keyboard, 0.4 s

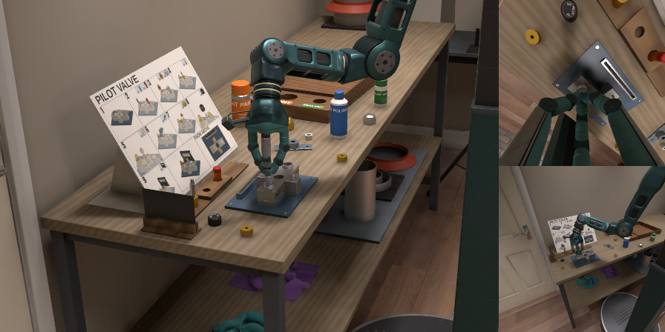R 18 692 1558, 0 100 0, 11 0 99, 0, tips 0 -9 154, 7 4 154, -7 4 154. Base. Camera 1636, -1 40 91, 100 3 0

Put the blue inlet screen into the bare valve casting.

> f14 thumb 0 2 -2 index -5 -2 -3 middle 4 -2 -3
